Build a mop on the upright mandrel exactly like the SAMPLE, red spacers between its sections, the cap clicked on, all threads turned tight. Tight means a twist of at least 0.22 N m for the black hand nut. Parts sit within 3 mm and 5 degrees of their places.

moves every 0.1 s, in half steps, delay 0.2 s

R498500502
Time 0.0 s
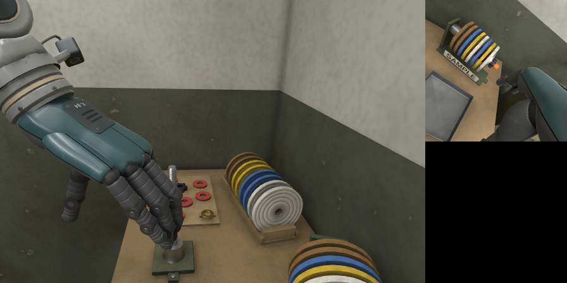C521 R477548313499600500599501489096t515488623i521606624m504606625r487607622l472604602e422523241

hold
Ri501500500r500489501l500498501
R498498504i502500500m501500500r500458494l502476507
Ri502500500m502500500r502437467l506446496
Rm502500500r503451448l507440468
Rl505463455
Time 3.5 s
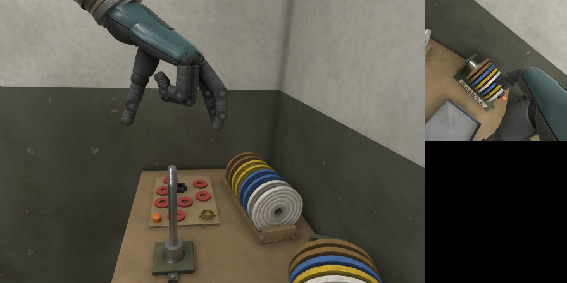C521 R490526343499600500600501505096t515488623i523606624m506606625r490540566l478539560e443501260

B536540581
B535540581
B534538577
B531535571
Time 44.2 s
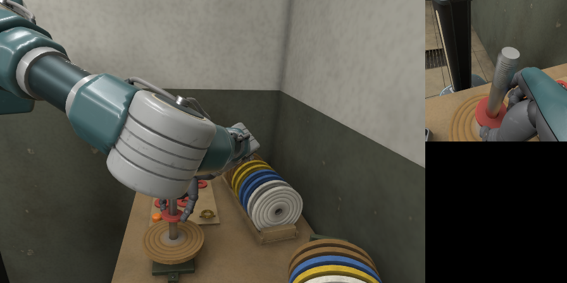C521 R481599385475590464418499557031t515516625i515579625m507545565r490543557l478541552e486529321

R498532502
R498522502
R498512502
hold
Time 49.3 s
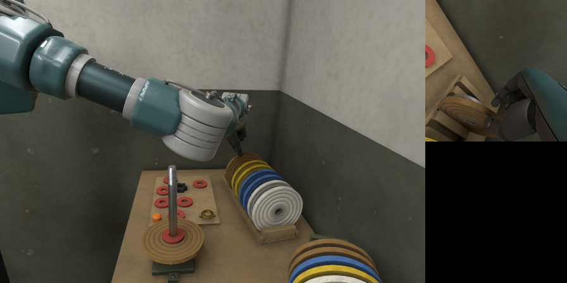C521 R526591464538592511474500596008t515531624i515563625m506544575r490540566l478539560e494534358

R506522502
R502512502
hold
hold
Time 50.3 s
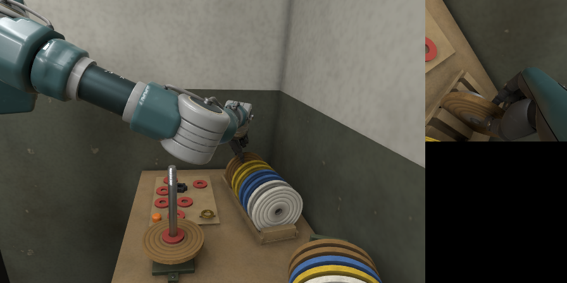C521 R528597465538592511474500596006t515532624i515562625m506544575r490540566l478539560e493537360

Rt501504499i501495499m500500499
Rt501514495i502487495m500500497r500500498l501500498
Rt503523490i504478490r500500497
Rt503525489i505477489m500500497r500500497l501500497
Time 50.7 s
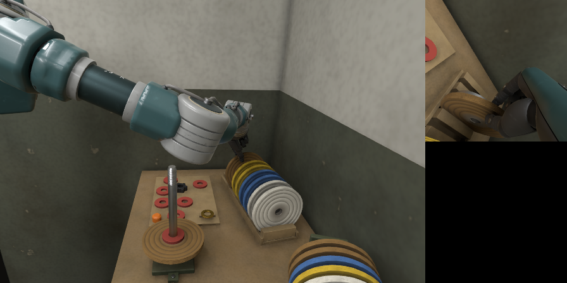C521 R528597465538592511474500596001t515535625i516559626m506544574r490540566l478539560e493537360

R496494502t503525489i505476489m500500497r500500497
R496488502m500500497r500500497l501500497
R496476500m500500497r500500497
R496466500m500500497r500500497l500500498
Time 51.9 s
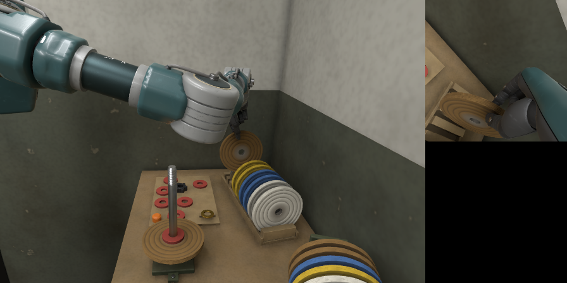C521 R522574464524597501486503599000t515537624i516557625m507544564r490541557l479540552e496527360

R425452444475580555500r500502499l500501500
R428464426475586547500
R433472410472588541500
R437478398468588538500
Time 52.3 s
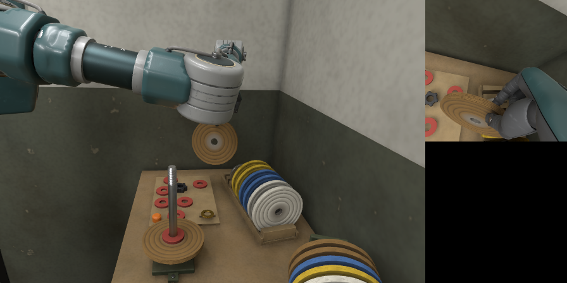C521 R507563456485598484525519595000t515537624i516557625m507545563r490542556l478541551e498519359

R446484389466588538500e492484423
R456488381466586540500e487484415
R467492376465584546500e479488405
R477494373469580552500
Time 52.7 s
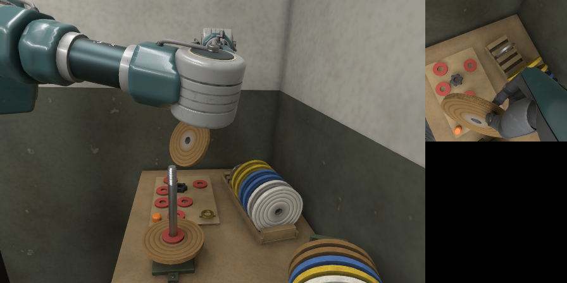C521 R493557434446583488567551553000t515537624i516557625m507545563r490543556l478542551e498516346

R487494369475578559500
R499494368482574565500
R507496366494572570500
R513498367508570571500
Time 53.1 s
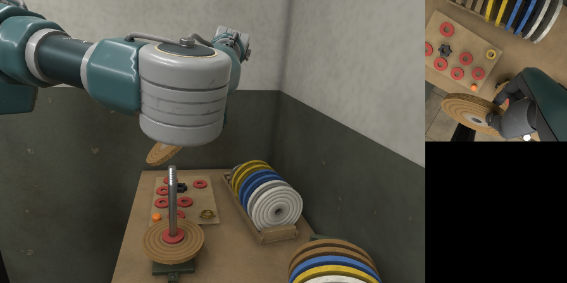C521 R488555413422562508562578509000t515537624i516557625m507545563r490543556l478542551e491514325

R517502371517566565500
R516506383523556555500
R511510408522540539500
R501514440515524523500
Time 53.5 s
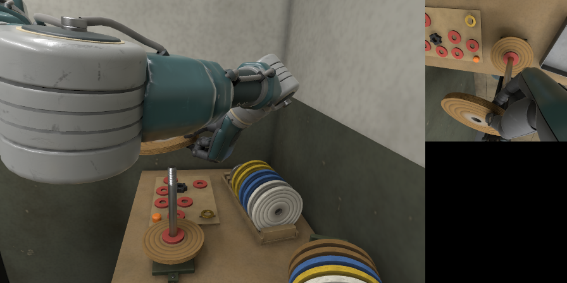C521 R491553384417515554514599493000t515537624i516557625m507545563r490543556l478542551e474511300

R496512470
R497506490502502502500
hold
hold
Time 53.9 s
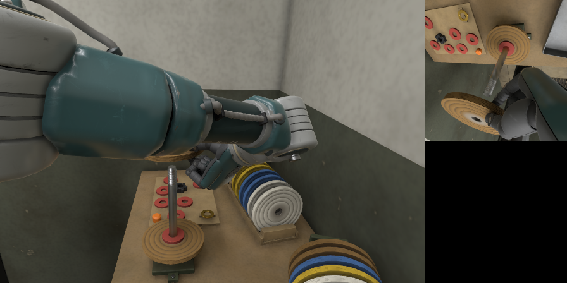C521 R493555373426499567499600501000t515537624i516557625m507545563r490543556l478542551e465507291

hold
R500512500
R504528498502500502500
R504538498
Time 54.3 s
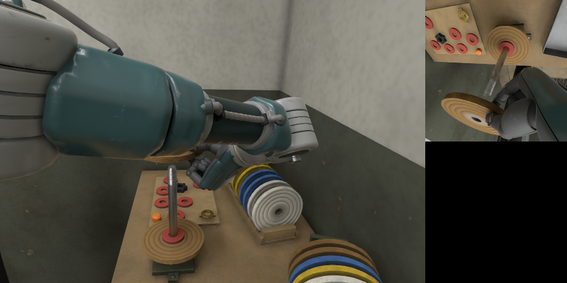C521 R493555373426499567499600501000t515537624i516557625m507545563r490543556l478542551e465507291

R504538498502500502500
R500532500
R498528502
R496522502
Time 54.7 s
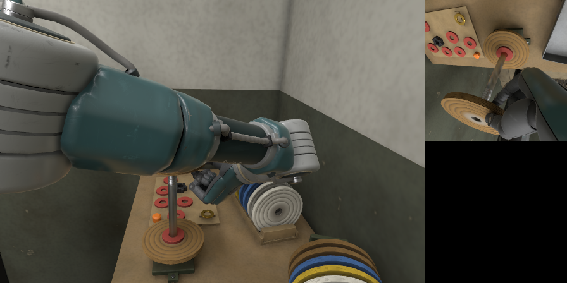C521 R494563373426497567498600502000t515537624i516557625m507545563r490543556l478542551e466509293

R494518502
R492512502
R492510504
R496514502
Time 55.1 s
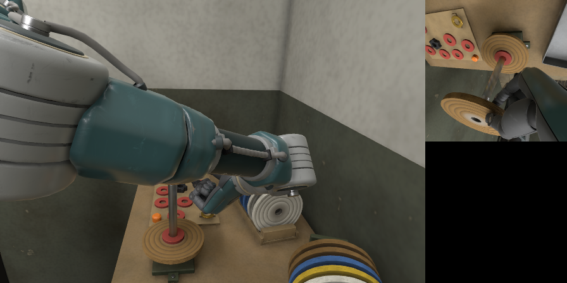C521 R494567373426497567498600502000t515537624i516557625m507545563r490543556l478542551e467511294

R498518502
R500512500
R498504500
hold
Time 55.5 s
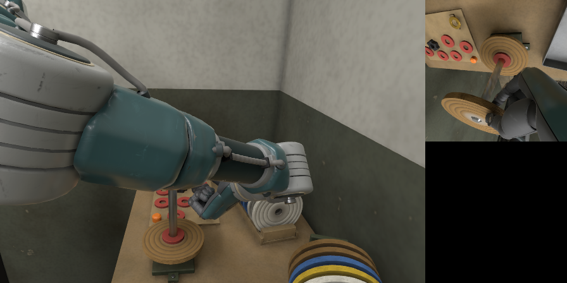C521 R494570373426497567498600502000t515537624i516557625m507545563r490543556l478542551e468512294

hold
R498512502
R498530502
R498552502
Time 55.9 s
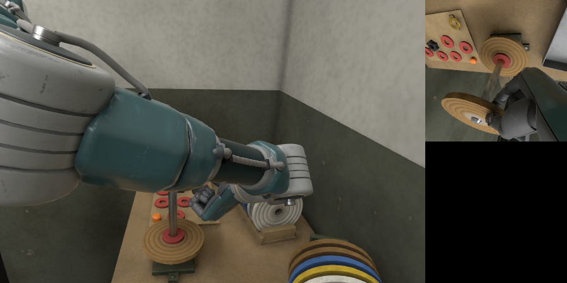C521 R494571373426497567498600502000t515537624i516557625m507545563r490543556l478542551e468512294

R498566502e517522519
R498582502
R498586500498500496500
R496582500494502492500
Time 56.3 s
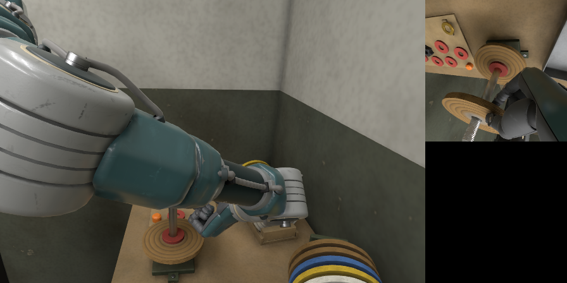C521 R494582373426497567498600502000t515537624i516557625m507545563r490543556l478542551e470516297

R496570500491502489500
R496558502489500489500
R498550502491500489500
R498540502492500492500
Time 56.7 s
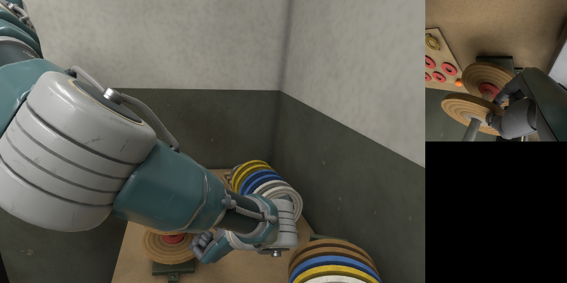C521 R494598373426503567503600498000t515537624i516557625m507545563r490543556l478542551e473522301

R498532502494500494500
R496522502
R498516502
hold
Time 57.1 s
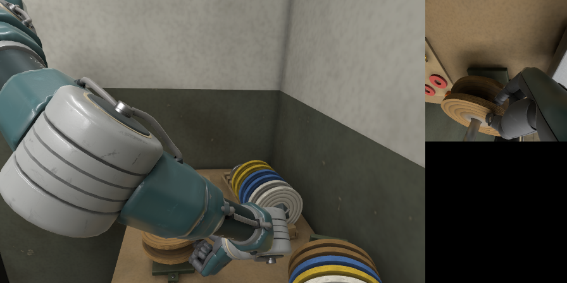C521 R494607373426510566508599493000t515537624i516557625m507545563r490543556l478542551e474525303

hold
hold
Rt503519493i504481492
R498496500t501506498i501494498
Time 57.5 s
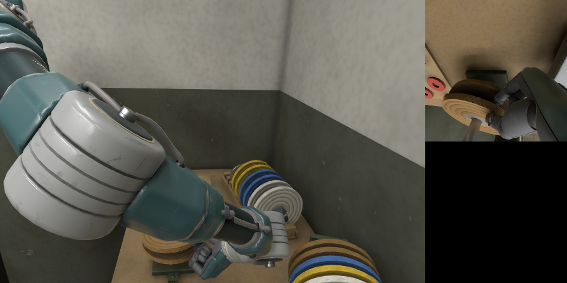C521 R494608373426511566508599493000t515537624i516557625m507545563r490543556l478542551e474526303

R500494498498500496500t500499500i499500500
R502492496494502494500t499499500i498501500
R509490490492502492500t500498500i499501500
R513490487491500489500i499501499
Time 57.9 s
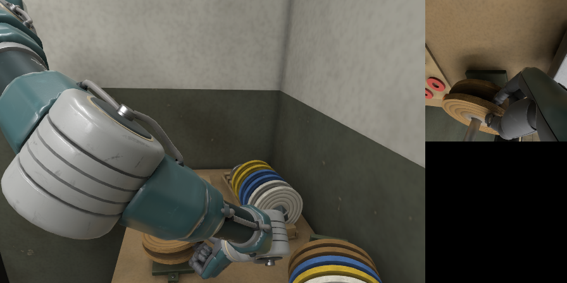C521 R494608373426511566509599492001t516535624i517559626m507545563r490543556l478542551e474525303

R523486477489500487500t500494500i499504499m500500502r500499501l500499501
R529480476487498485500t500489500i499510499r500500503l500500503
R536468498489488483500t500485500i500516499m500499507r500499504l501498505
R536460532489476481500t500483500i500517500m500497506r500496505l501499503
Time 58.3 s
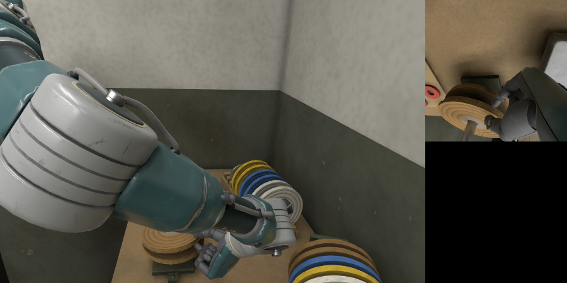C521 R498606369428522566517597485008t515531624i515564625m507545564r490543557l478541552e473522301

R534462582489458473500t500486500i500512500m499499508r500498506l501498504e545506553
R526474620490444467500t500491500l501499504e560516579
R514486641492436462500r500501503l501499503e565520598
R504496642496436460500r500500502l500500502e558522603
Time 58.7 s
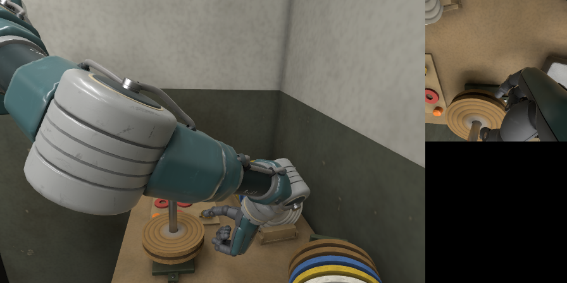C521 R504600374422536552531593482033t515514624i515582625m506543571r490540562l479540556e477521305

R494504642502434460500e550520607
R484510641504432460500e544520615
R476516639506430460500e534518614
R469522636508430458500e524518611
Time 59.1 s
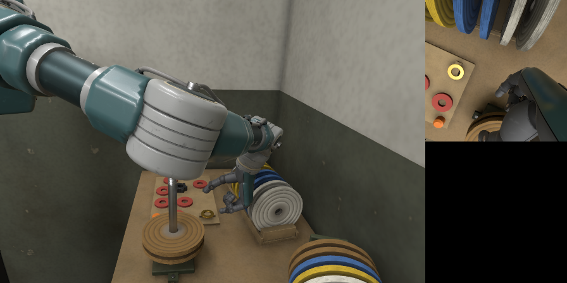C521 R506600405421561509561579504039t515510624i515583625m506544574r490540566l479539560e489525326

R461526632512428457500e514518603
R457526632516428457500e507518599
R459520630522430455500e501516588
R463518628530432458500e494520574
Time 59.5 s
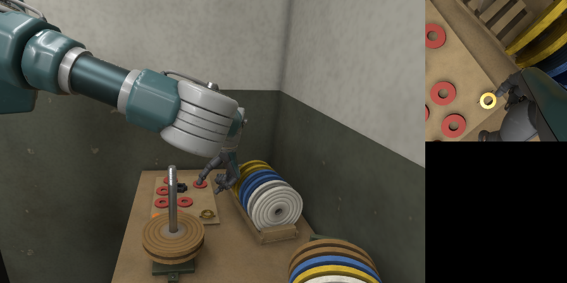C521 R501606431445581479570558543039t515510624i515583625m506544574r490540566l479539560e495529349

R467518626540432462500e489526557
R471522623546434466500e485532547
R480532607543442474500e482536539
R485542587539454484500e480538533
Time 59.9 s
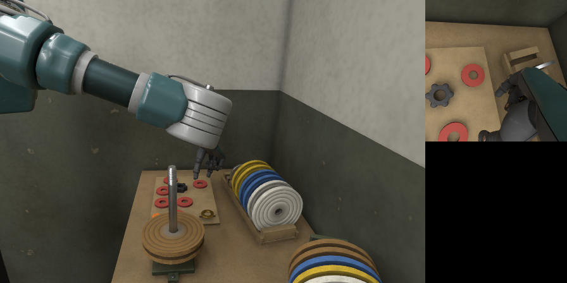C521 R496609454477595479555530578039t515510624i515583625m506544574r490540566l479539560e494532365

R493546554527472491500
R497540526514486497500
R500522504
hold
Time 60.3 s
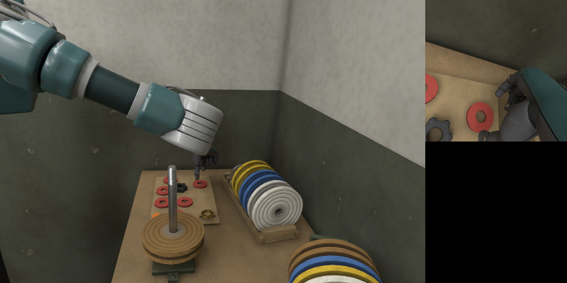C521 R494618474495600500526502596039t515510624i515583625m506544574r490540566l479539560e491539372

R498500498502502500500
R498500500
hold
R498506500
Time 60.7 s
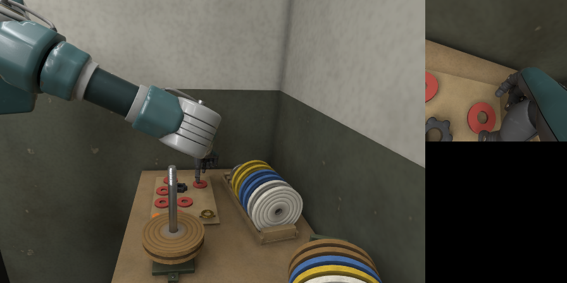C521 R494620474495600501526500597039t515510624i515583625m506544574r490540566l479539560e490541373

R494518496
R492526496
R494528496
R496524498
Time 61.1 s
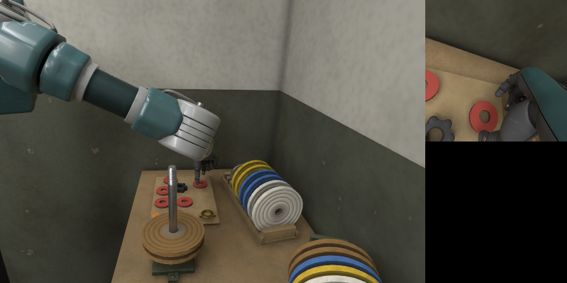C521 R494621474495600502526500597039t515510624i515583625m506544574r490540566l479539560e489542373

R498520500
R498514500
R498510500
hold
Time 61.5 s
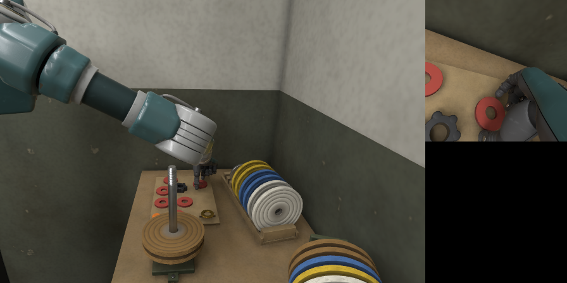C521 R494627473495600501526500597039t515510624i515583625m506544574r490540566l479539560e488544373

hold
Rt500503500i500496500
Rt500505500i500494500
R496502500
hold
Rt500505500i500495500
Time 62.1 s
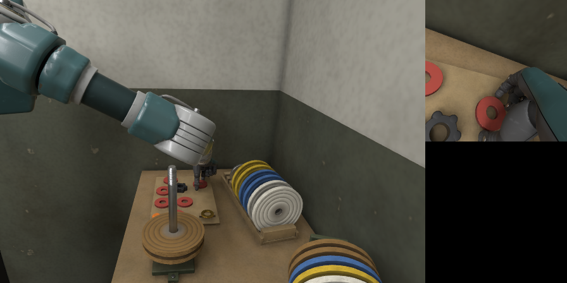C521 R494627474495600502526500597038t515510624i515582625m506544574r490540566l479539560e487545374

hold
Ri500495500
Rt500502500i501498500
Rt500506500i501494500m500500499r500500498l500500498
Rt500507500i501493500m501500497r500500497l501500497
Rt500508499i501492499r500500497
Ri501492499m500500497r500500497l501501497
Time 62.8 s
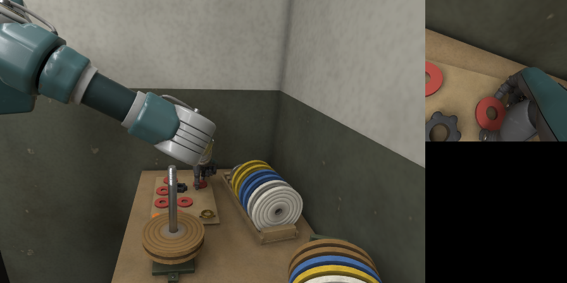C521 R494627474495600502526500597034t515512624i515579625m506544573r490540565l478539559e487545374

Rt501508499i501492499m500500497r500500497
hold
Rm500500497r500500497l500500498
hold
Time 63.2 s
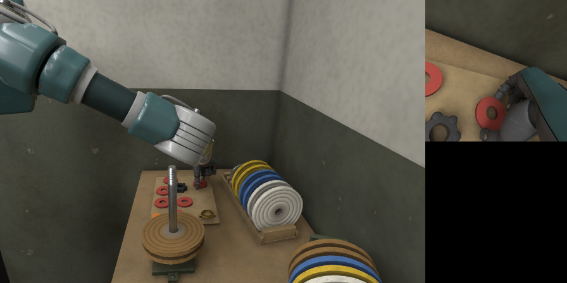C521 R494627474495600502526500597032t515513624i515578625m506544569r490540561l479540556e487545374

Rm500500497r500501498l500501498
R496496498
R496490498
R498476500m500501499r499501499
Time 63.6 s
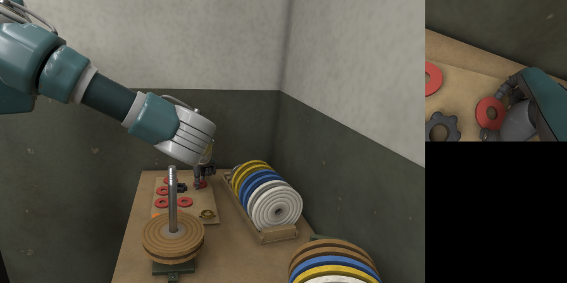C521 R494627474495600502526500597032t515513624i515578625m506544566r490541558l479541553e487545374

R498464500
R496452494500498500500
R493444482500494504500e521464477
R490430455498486508500e531446454
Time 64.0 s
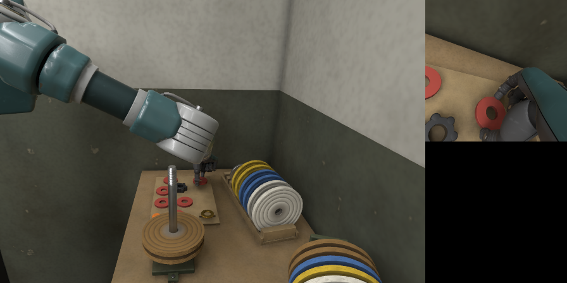C521 R494622473495600502526500597033t515513624i515578625m506545564r490542558l479541553e489543372

R488420427497476514500e532436430
R483418405497468516500e525438409
R480422395499462518500e515444403
R478426391501458516500e503460400
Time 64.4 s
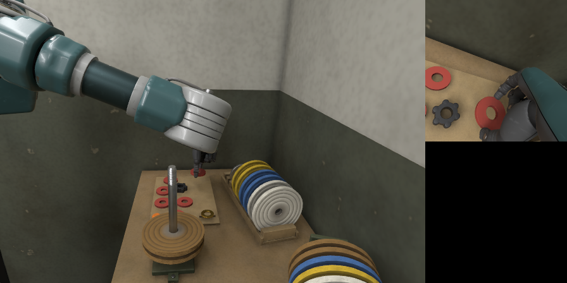C521 R492608463489599500515502599033t515513624i515578625m506545564r490542558l479541553e494534363

R478426391503452514500
R478422393508446508500
R480418397512440505500
R481414399512438501500
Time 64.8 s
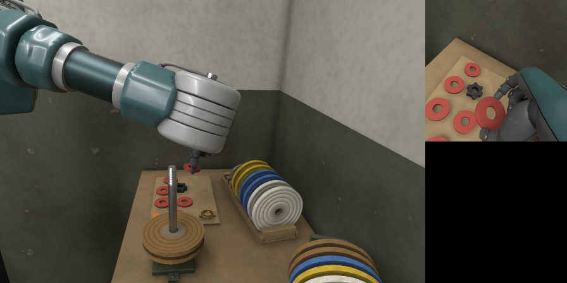C521 R488593441480598496485501599033t515513624i515578625m506545564r490542558l478541553e495525343

R481410403512440497500
R481408405510446493500
R479408405507450490500e477456439
R479410403503456490500e473452438
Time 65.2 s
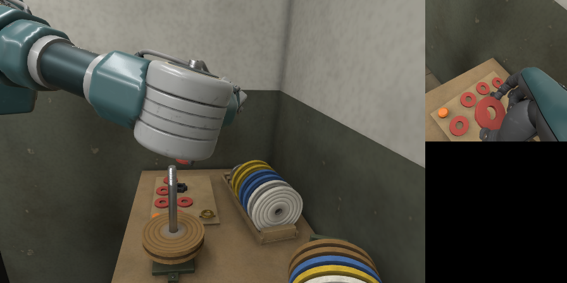C521 R485576421483599498447493585033t515513624i515578625m506545564r490542558l478541553e491520326

R479412403501460488500
R479424407499466488500
R480438417499472490500
R485462437498482494500
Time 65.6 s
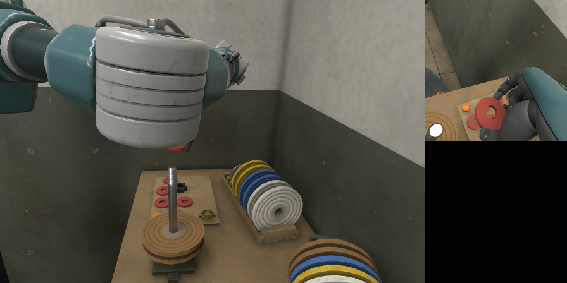C521 R481558402492600497425496566033t515513624i515578625m506545564r490542558l478541553e485511313

R490482457498492496500
R495496480498496498500
R496498494
hold
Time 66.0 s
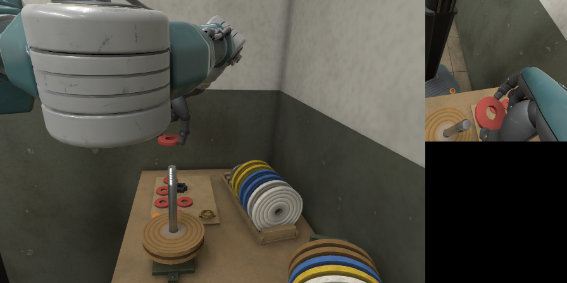C521 R479551390497600496418500557033t515514624i515578625m506545564r490542558l478541553e479507304

hold
hold
R501512486
R504528472
R506542468t502507499i500492499l500500499
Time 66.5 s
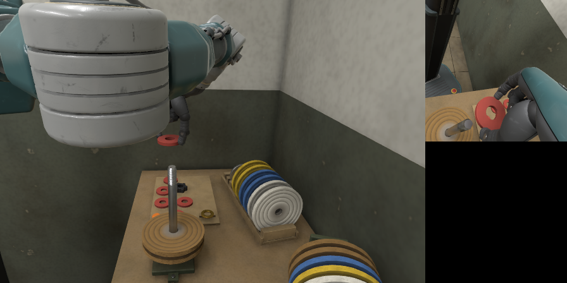C521 R479551389497600496418500557033t515514624i515578625m506545564r490542558l478541553e479507304

R503546478
R500538492
R498528502
R498520506
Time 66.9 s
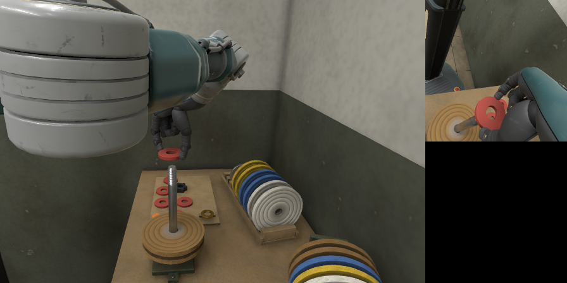C521 R481557384497600496418500557033t516513624i515578625m506545564r490542558l478541552e475508300

R496520506
R496520504t499508500
R498524502496500502500
R500528502490500507500
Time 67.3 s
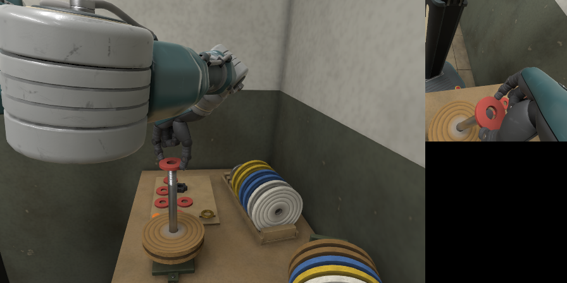C521 R481564384497600495418500557033t517513624i514577625m506545564r490542557l478541552e475509301

R502538506481500515500
R502556508471500520500e541526554
R503572510463500524500e546532567
R504582508465500522500e542536570
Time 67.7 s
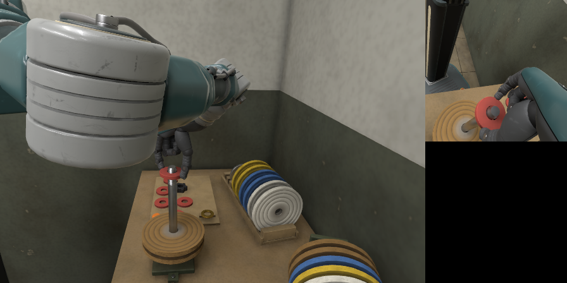C521 R481570384492599489418500557033t515513624i514577625m506545564r490542557l478541552e479511304

R502586506471500518500
R498582504483500511500
R498574502
R498562500
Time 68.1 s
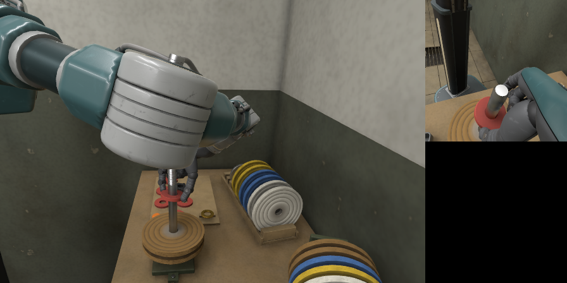C521 R481586385477591467418500557032t516514624i515577625m506545564r490542557l478541552e487519318

R498552500
R498542502
R498534502
R498524502
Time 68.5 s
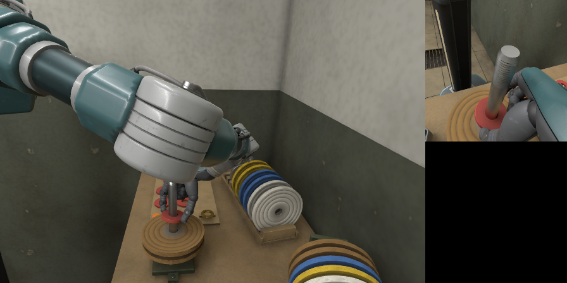C521 R481599385475590464418500557032t515513624i514577625m506545564r490542557l478541552e488525322

R498516502
R498508502
hold
hold
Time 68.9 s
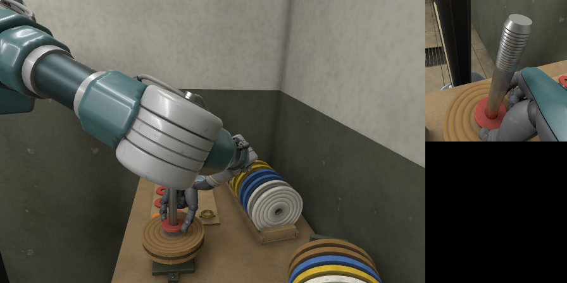C521 R481605385475590464418500557032t516513625i515577625m506545564r490542557l478541552e488527324

hold
R498498500t500504500i501496500
R498496500t499500500i500500501
Rt500499500i500501500
R498494502t500498500i500501500
R500488506t500498500i500502499
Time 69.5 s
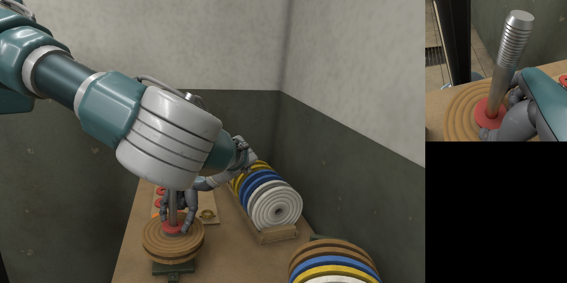C521 R481605385475590464418500557033t516513625i515578625m506545564r490542557l478541552e488527324

R503480512t500499500i500503500m500499503r500500502l500500502
R511468523m500499505r500499504l500500503e511486515
R516462529m500499507l500499503
R513470523m500500506l501497504
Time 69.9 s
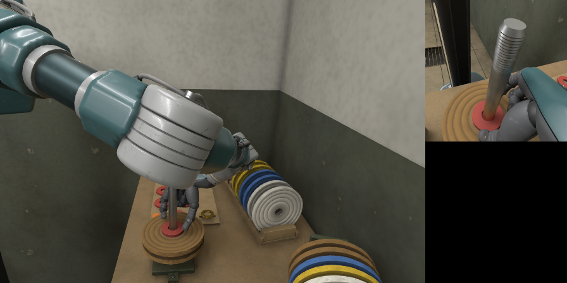C521 R482603386475590464418500557036t516511625i515580625m506545565r490542558l478541552e488527324

Rm500500504r500500502l501498503
Rt499501500m500500502r500500502l501500504
Rm500500501r500500502l501500502
Rm500500501r500500502
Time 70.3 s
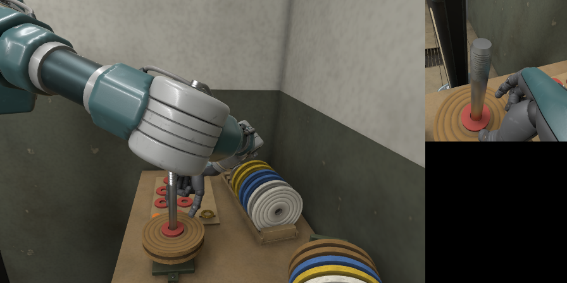C521 R485597390475590464418500557036t516511625i515582625m506544573r490541562l478538557e490525327

R502494504t500505500i500494500r500499503l500500501
R507486512500502498500t500510500i500489500
R525474527507506490500t500511500i500488500
R546466543515514479500t500511500i500487500
